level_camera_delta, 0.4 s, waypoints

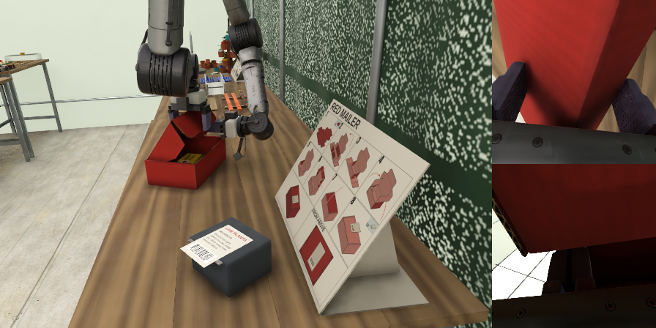R -130 355 1182, -94 5 34, -34 -4 -94, 2. L -182 319 1085, 0 100 0, 95 0 -30, 94. Base. Camera 1277, -2 39 92, 100 4 0

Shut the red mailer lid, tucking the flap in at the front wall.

R500499500501500501523 L500502499500500500499 B500500500
